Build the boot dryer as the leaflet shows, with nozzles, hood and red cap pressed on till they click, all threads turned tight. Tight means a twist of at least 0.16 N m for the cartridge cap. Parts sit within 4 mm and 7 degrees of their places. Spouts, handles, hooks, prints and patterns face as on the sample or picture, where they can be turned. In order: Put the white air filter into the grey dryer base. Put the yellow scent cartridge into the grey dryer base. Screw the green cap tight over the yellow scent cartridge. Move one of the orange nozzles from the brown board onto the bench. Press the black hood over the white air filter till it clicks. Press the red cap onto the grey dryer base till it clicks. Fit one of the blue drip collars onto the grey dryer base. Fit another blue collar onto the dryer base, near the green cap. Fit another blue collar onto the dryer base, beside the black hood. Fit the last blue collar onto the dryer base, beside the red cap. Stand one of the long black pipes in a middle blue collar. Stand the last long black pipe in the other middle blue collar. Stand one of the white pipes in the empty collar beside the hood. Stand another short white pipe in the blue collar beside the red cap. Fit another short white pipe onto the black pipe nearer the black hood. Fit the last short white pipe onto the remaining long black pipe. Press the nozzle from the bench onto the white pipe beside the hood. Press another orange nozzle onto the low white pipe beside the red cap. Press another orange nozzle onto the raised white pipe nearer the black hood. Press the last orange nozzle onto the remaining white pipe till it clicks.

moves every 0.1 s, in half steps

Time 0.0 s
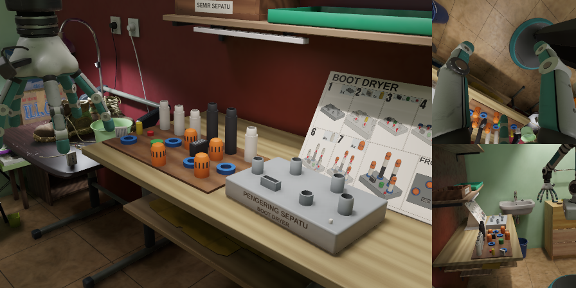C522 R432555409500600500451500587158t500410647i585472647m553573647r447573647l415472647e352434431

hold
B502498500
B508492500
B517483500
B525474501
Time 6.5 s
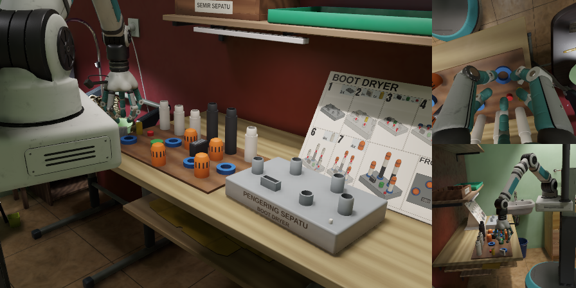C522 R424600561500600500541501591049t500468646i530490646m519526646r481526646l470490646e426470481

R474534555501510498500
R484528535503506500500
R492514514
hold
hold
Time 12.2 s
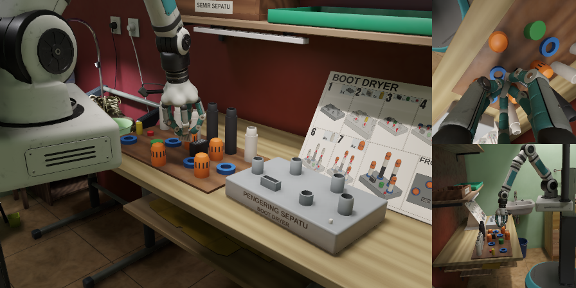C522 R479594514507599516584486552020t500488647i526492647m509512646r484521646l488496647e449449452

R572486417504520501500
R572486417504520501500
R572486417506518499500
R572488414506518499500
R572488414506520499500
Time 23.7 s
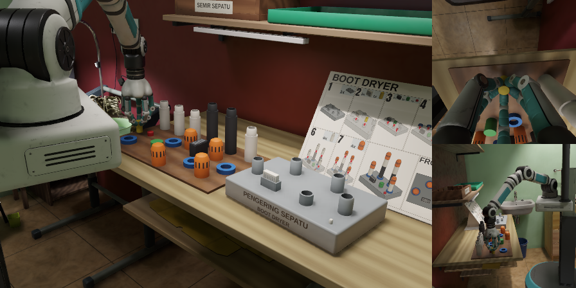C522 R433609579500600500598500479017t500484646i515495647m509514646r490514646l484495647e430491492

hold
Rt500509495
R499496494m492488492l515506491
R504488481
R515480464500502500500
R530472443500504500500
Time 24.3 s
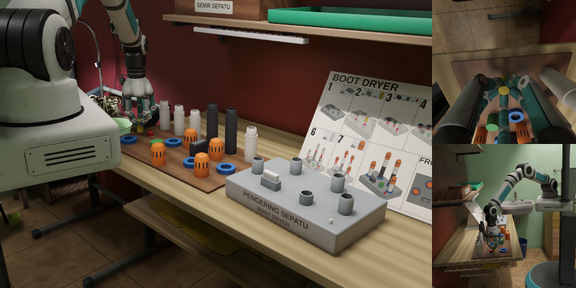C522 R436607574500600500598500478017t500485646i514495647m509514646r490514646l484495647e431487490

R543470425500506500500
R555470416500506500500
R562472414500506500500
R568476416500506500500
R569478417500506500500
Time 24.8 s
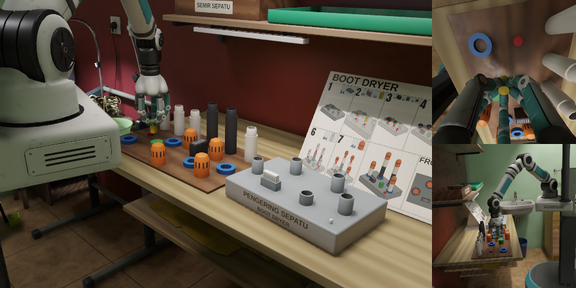C522 R452600553499600501596501472017t500485646i514495647m509514646r490514646l484495647e438469479

R569480417500506500500
R571480418r510489492
R571482418498504499500
R571482418498506499500
R571482415500506500500
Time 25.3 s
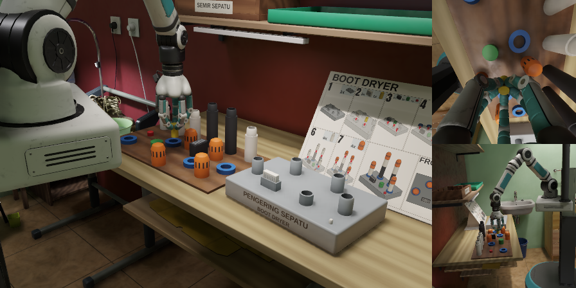C522 R471595531499600501595501468017t500485646i515495647m510514646r490514646l484495647e447458467

R571484415500506500500
R569484417498506499500
R569484417498506499500
R569484417500506500500
R569484417500506500500
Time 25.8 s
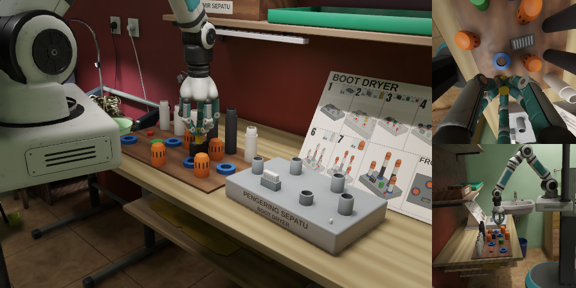C522 R490592509499600502593502463017t500485646i515495647m510514646r490514646l484495647e454452454

R569484417498506499500
R569486417498506499500
R569488417500506500500
R571486415500506500500
R569486414498504499500
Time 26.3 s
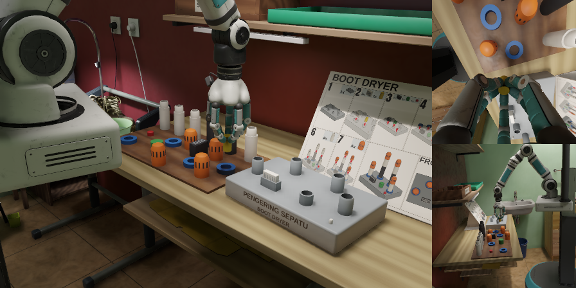C522 R509588487499600502591502458017t500485646i514495647m510514646r490514646l484495647e461448442

R569488414498504499500
R569490417498506499500
R569490417498506499500
R568492416498506499500
R571494415500506500500
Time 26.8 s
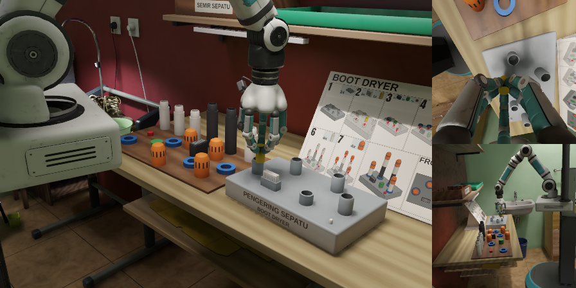C522 R528586465499600501588502453017t500485646i514495647m510513646r490514646l484495647e468448433

R572498417500504500500
R569502417498504499500
R567506420500506497500
R563512425
R548518443498504499500
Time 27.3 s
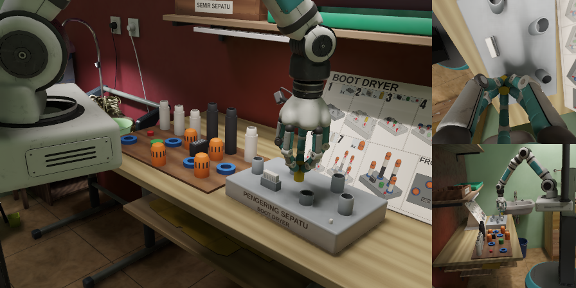C522 R546588445499600502586502450017t500485646i514495647m510514646r490514646l484495647e477452425

R528520463
R512512484
hold
R498498499
hold
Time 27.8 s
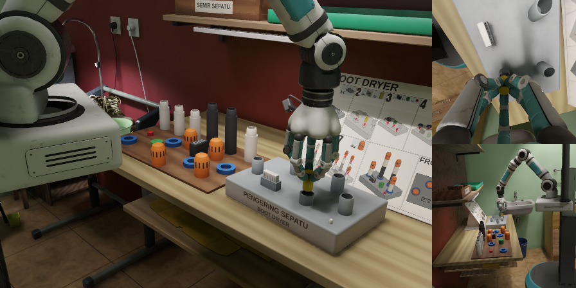C522 R549591442499600501586501449017t500485646i514495647m510513646r490514646l484495647e481454423

hold
hold
R498500499
Ri484504490r508488492
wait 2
R497506500
R499516502502500501500
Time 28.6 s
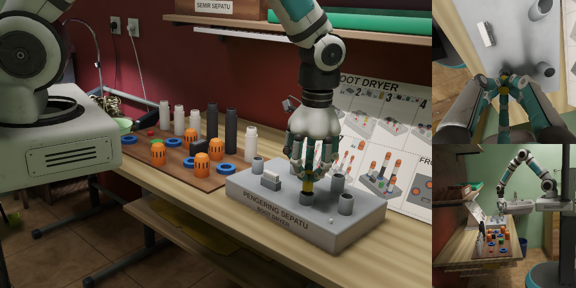C522 R549591442499600501586501449017t500485646i514495647m510513646r490514646l484495647e481455424

R500526500
R498530499
R498528499
R498522499
R498512499
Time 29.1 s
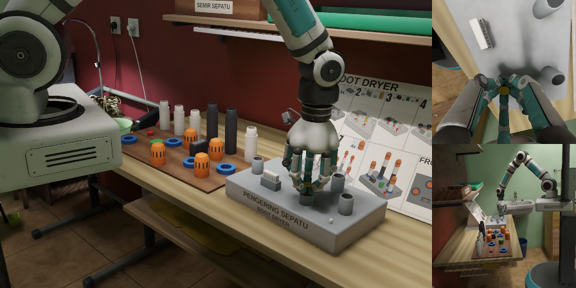C522 R549599442499600501586502449017t500485646i514495647m510513646r490514646l484495647e486459425

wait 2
R498498499t500505498i492502496m496494497r505494497l508503496
Rt500501500i499500500m500499500r500499500l501500500
Rt500499500i501500500m500501500r499500500l499500500
Rr500500499
Rt500499499i500500499m500500499r500501499l499500499
Ri501500499m501501499r499501499
Rt500495500i505498500m503504500r497504500l495498500
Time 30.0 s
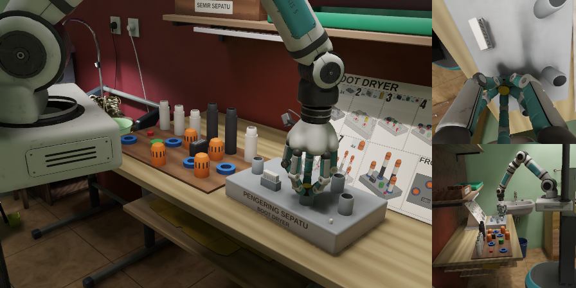C522 R549599442499600501586502449021t500482646i517494647m511515646r489516646l482494647e486459425

R498494499t500491501i510497500m506508500r495507501l492497500
R497480500t500489501i511496500m507509501r494509501l490497500
R492462504t500489500i511496500m507509500r493509500l490497500
R476452519498496499500t500492500i509497500r495507500l492497500
R458452539500494497500r497504500
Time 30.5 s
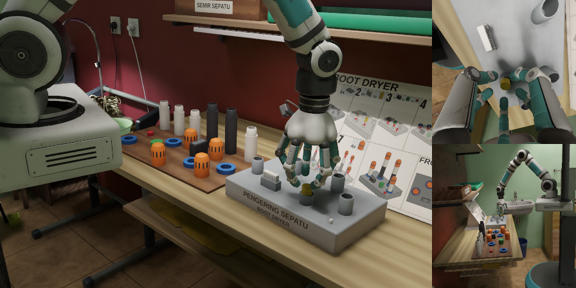C522 R547593444499600501587501450049t500468647i530490647m519526646r481527646l470490647e481455425

R443466560500494500500
R431480573500494500500i501500500
R424492578500492500500
R424498578502492501500
R424502578502494501500
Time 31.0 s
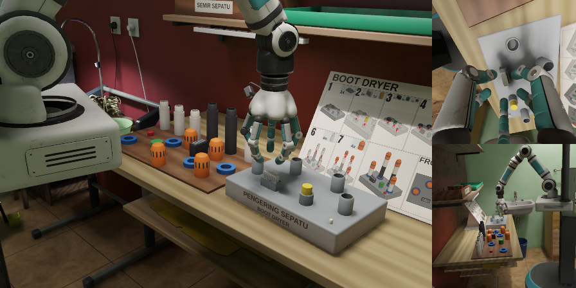C522 R529588463500600501590500456053t500466647i533489647m520527646r479528647l468489647e469449431

R424504578502494501500
R423504577502492501500
R425504577502492501500
R425504577502494501500
R424504575502494501500
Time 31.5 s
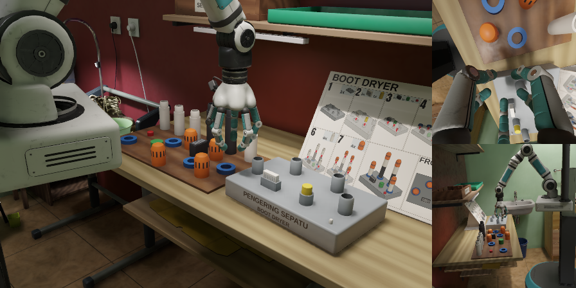C522 R511589482500600501592501461053t500466647i533489647m520527646r479528647l468489647e461448441

R424504575500492500500
R425506577500492500500
R425506577502494501500
R425506577502494501500
R424506578502494501500
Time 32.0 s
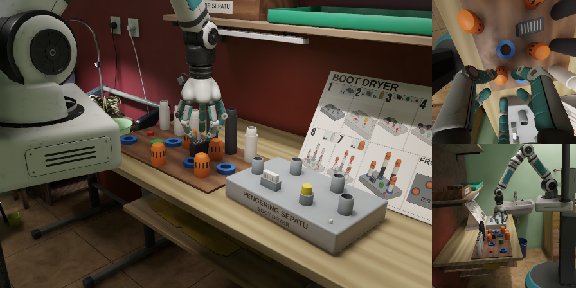C522 R490591503500600500594500466053t500466647i533489647m520527646r479528647l468489647e454450451

R424506578502494501500
R425508577502492501500
R427510575502492501500
R427514575502494501500
R427520575502494501500
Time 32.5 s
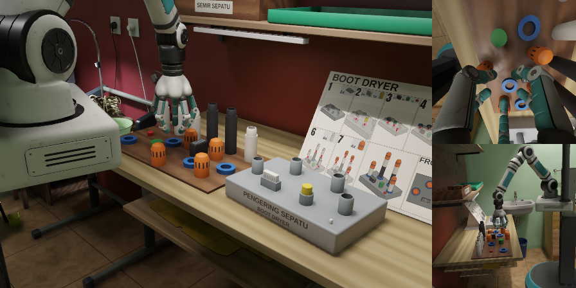C522 R468595527500600500596500473053t500466647i533489647m520527646r479528647l468489647e446455463

R431534568502492501500
R441544558
R461546538501496498500
R478538519
R492520504502498501500
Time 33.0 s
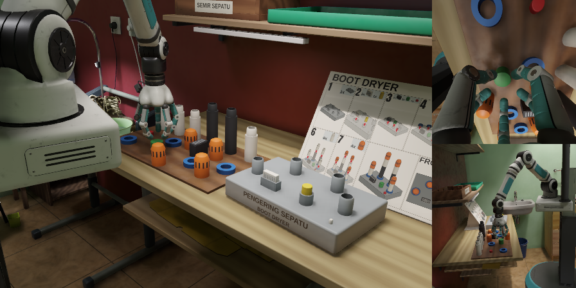C522 R455605540500600500597500478053t500466647i533489647m520527646r479528647l468489647e441465475

R498506499
hold
hold
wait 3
R501496496
hold
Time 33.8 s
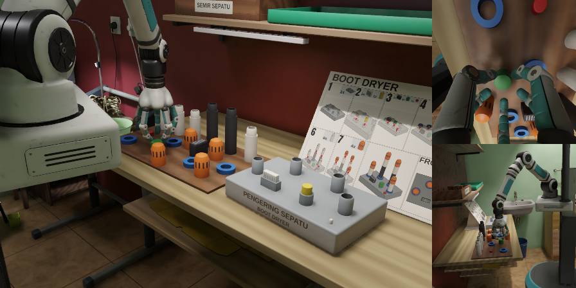C522 R455606540499600501598501478053t500466647i533489647m520527646r479528647l468489647e441466475

hold
hold
R495512496
R494528495
R496534495498498499500
R498528496
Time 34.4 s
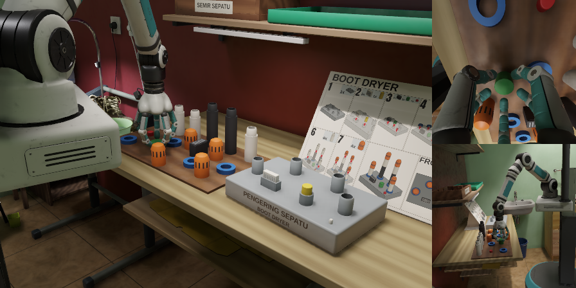C522 R454611540500600500598500478053t500466647i533489647m520527646r479528647l468489647e441468478

R498514499
hold
R500498497
hold
Rt500503500i498501500m499499500r501499500l502501500
Rt500506500i495502500m497497500r503496500l505502500
R500500497
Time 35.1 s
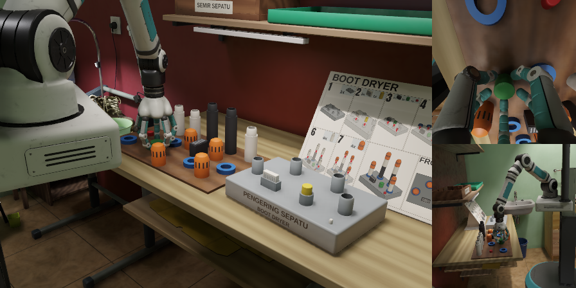C522 R454614540500600500598500479049t500469647i531490647m519527646r480527647l469490647e442470479

Rt500506500i495502500m498496500r503496500l505502500
Rt500506500i495502500m498496500r503496500l505502500
Rt500506500i495501500m498496500r503496500l505502500
Rt500506500i495501500m497497500r503496500l505502500
Rt500501500i497501500m500501500r500499500l505501500
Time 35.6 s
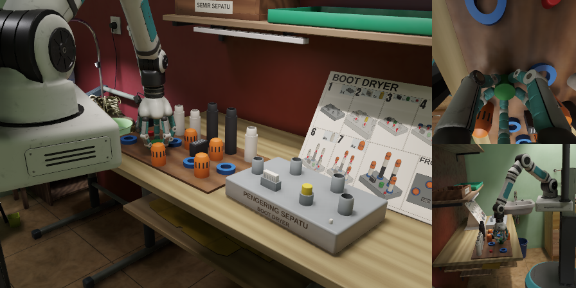C522 R454614540500600500598500479036t500477648i525492647m516522647r484522647l476493647e442470479

R498496499t500503499i497501499m499498499r502498499l502500499
R498492499t500510495i488504494m493489494r508489494l511503494
R500486497t500517491i478507488m487481489r514481488l520506488
Rt500521488i473508483m483477484r517476483l525508484
R500494497t500520489r517477484
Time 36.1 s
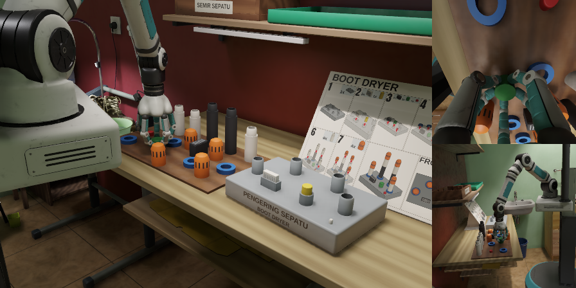C522 R454612540500600500598500479033t500479646i523492646m516521646r484521646l479493646e441469478

Rt500519489i475509484
hold
R501496496l523508486
R513486490
R529472482500498500500
R551456468500494500500
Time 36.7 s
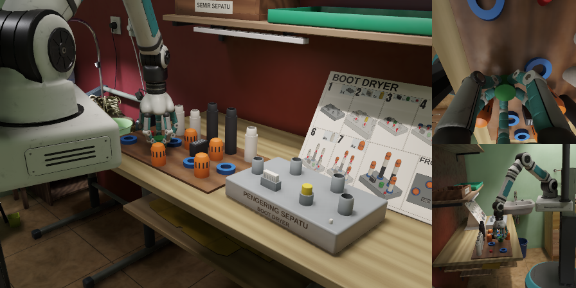C522 R457609538500600500598500479033t500479646i523493646m515522646r484521646l479493646e443467476

R566448455497492500500
R576452439497490500500m484477485r518479484
R578460429500490500500
R576468422500490500500
R574474418500490500500
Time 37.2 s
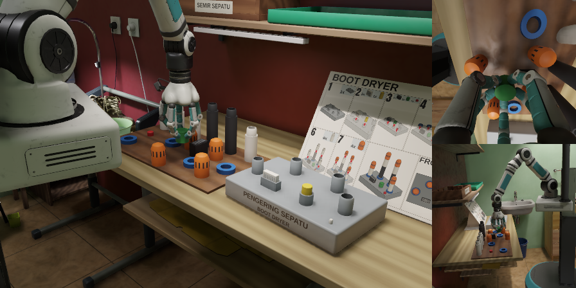C522 R475599524499600499599501487033t500479646i523493646m516521646r485521646l479494645e451457463

R572480417498490499500
R573482415500490497500
R573482415500490497500
R573482415500490500500
R573482415500490500500
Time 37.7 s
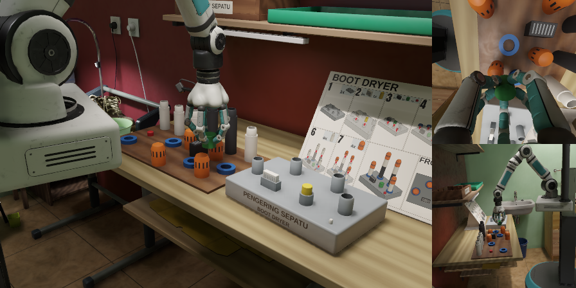C522 R497594500500600500600500497033t500479646i523493646m516521646r485521646l479494645e458451450

R572484414500490500500
R572484414500488497500
R572486414500488497500
R572484414498490499500
R572484414500490500500t500518490i475510485r519479484
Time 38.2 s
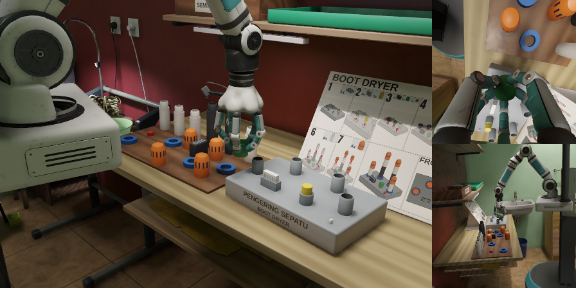C522 R517590478500600500600500508033t500479646i523493646m516521646r485521646l479494645e465449438

R573486412501490498500
R573486412500490497500
R572488414498490499500
R573490415498490499500
R571496415498490499500
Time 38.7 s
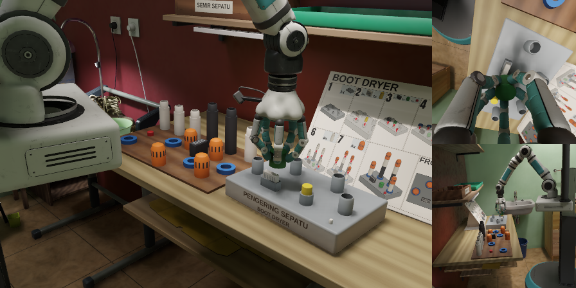C522 R537587455500600501599500517033t500479646i523493646m516521646r485521646l479494645e472449428

R566502422500490497500
R548512439500494500500
R532518461500496500500i475511484l522508487
R513514482
hold
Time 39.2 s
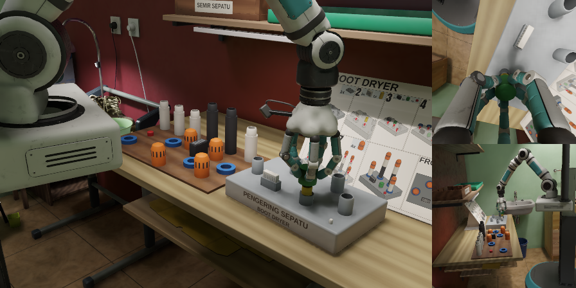C522 R548590442500600501597500523033t500479646i523493646m516521646r485521646l479494645e480454423

R498498499
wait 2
R498498499
hold
R497498500
hold
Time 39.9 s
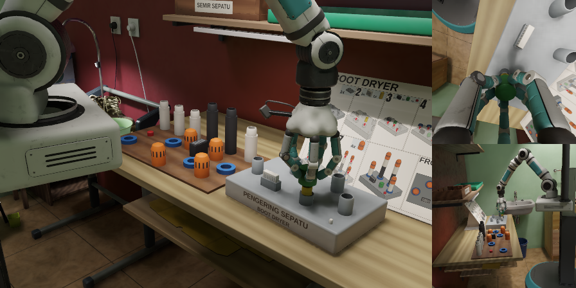C522 R548590442500600501597499523033t500479646i523493646m516521646r485521646l479494645e480454423

hold
hold
R500506497500500497500i475512484m483477484l522507487
R500514497
R498522499
R498526499
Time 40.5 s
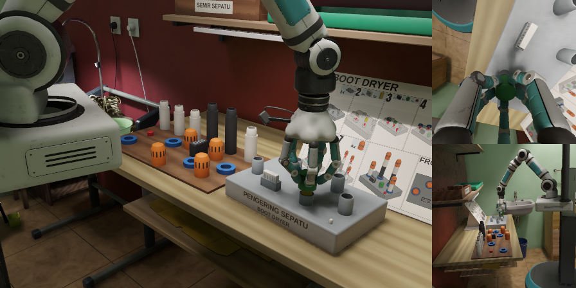C522 R548594442502600501597498523033t500479646i523493646m516522646r485521646l479494645e481455424

R498524499
R498518499501500498500
R498508499
R498502499
hold
hold
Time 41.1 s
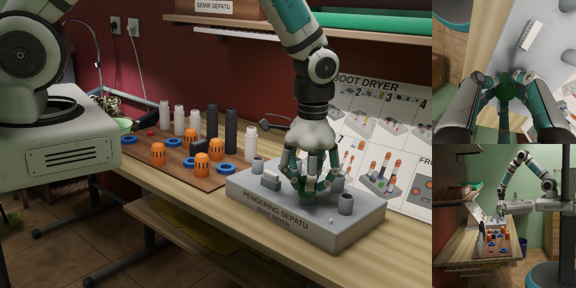C522 R548597441502600501597498523033t500479646i523493646m516522646r485521646l479494645e483456424

R498502499500542500500
R498502499502584501500
R498502499502602501500t500517491l521507488
R498502499502606501500
R498502496503606500500m482477483r520478483
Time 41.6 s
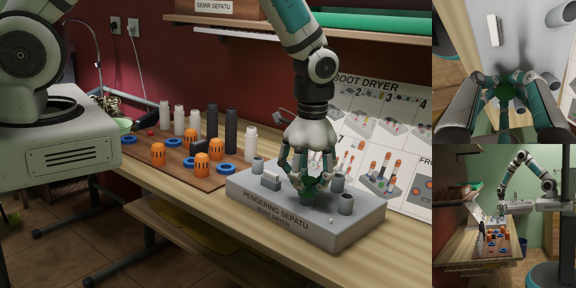C522 R548597442502600501594498466033t500479646i523493646m516522646r485521646l479494645e483457424

R498502496503606500500
R498502496502604501500
R498502493503604502500
R498500493503606502500
R496500492502606501500
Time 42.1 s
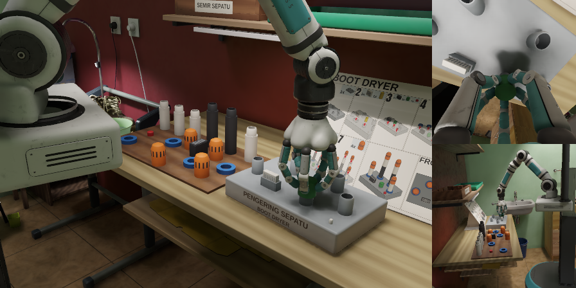C522 R549597442502600501516501401033t500479647i523492646m516521646r486521646l479493645e483457424

R496500492502604501500
R495500494502604501500i475514483m481477482r518479483
R493500492502606501500
R493500492502602501500m481478483r518479484l520508489
R493500492502582501500
